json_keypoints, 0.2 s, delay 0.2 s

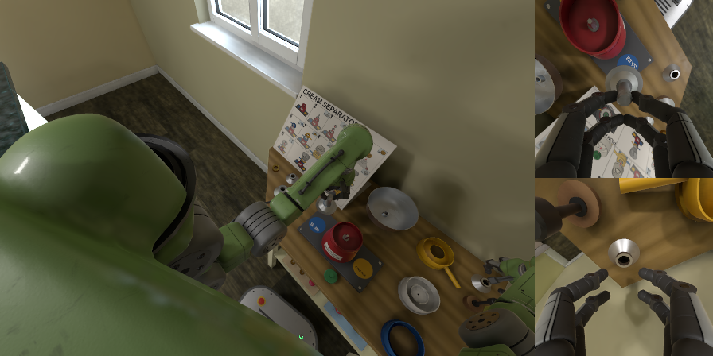R 640 -491 827, 24 -24 -94, 70 71 0, 42, tips 18 -29 147, 18 29 147, -18 29 147, -18 -29 147. L 510 98 952, 1 1 -100, -59 81 0, 13, tips 18 15 145, 18 -14 145, -18 -6 142, -18 6 142. Base. Camera 91 42 1585, 44 34 -83, 61 -79 0
{"right": {"points": [611.1, -462.5, 939.8, 618.5, -513.1, 826.9, 661.8, -468.9, 826.9], "thumb": [18.4, -29.2, 146.9], "index": [18.4, 28.7, 146.7], "middle": [-18.4, 28.7, 146.7], "ring": [-18.4, -29.0, 146.7]}, "left": {"points": [509.5, 97.0, 1071.5, 500.4, 111.1, 951.5, 520.1, 84.3, 951.5], "thumb": [18.4, 14.7, 145.3], "index": [18.4, -14.5, 145.2], "middle": [-18.4, -5.6, 142.3], "ring": [-18.4, 5.5, 142.3]}, "base": [0.0, 0.0, 0.000]}

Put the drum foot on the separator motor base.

{"right": {"points": [610.9, -462.7, 939.8, 618.1, -513.4, 826.9, 661.9, -468.8, 827.0], "thumb": [18.4, -29.3, 146.9], "index": [18.4, 28.3, 146.8], "middle": [-18.4, 28.3, 146.8], "ring": [-18.4, -29.3, 146.8]}, "left": {"points": [486.1, 35.0, 1084.5, 482.9, 44.8, 964.5, 489.5, 25.9, 964.5], "thumb": [18.4, 0.6, 138.7], "index": [18.4, 7.3, 135.2], "middle": [-18.4, 5.9, 136.4], "ring": [-18.4, -5.9, 136.4]}, "base": [0.0, 0.1, 0.000]}
